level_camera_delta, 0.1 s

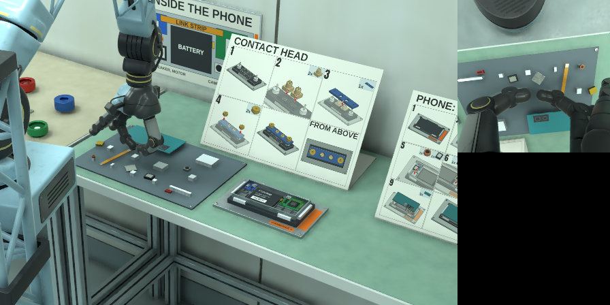R -195 919 1622, -5 100 -4, -75 -2 66, 9, tips 0 -17 158, 30 125 157, 0 15 160, -30 121 160. Camera 975, 2 49 87, 100 -3 0

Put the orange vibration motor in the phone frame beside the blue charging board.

R447501517502504498499t500500500i500500500m500500500r500503497
